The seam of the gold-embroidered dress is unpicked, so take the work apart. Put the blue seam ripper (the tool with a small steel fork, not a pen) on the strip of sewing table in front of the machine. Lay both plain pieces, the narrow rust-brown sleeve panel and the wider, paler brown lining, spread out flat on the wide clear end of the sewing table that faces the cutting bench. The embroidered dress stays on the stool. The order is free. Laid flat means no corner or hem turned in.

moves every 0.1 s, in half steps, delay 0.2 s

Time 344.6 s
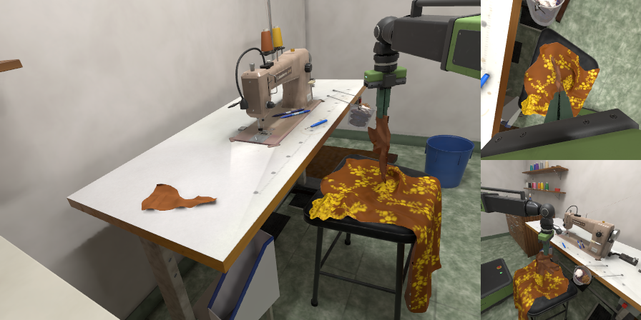C528 R608599479503600498600497503002e607532455

R474498454491456494500
R474498454491454494500
R474498454491454494500
R474496452489456494500
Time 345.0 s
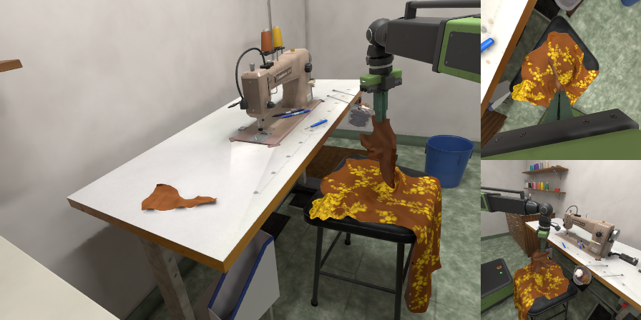C528 R604599471508600495596494529002e600532449

R474496452487456495500
R476496452487456495500
R474494454487456495500
R474494454487456497500
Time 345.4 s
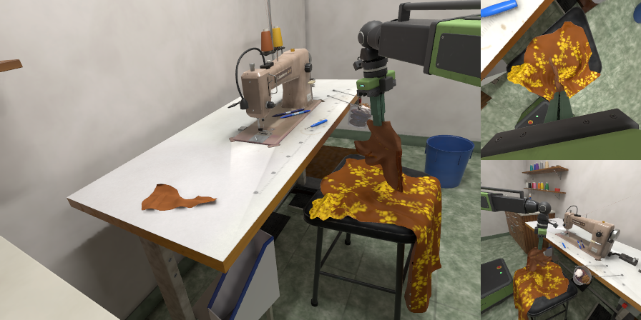C528 R600598463513599491584494553002e593532444

R472494453487456497500
R470496451487456498500
R467496449487456498500
R465496450486456501500
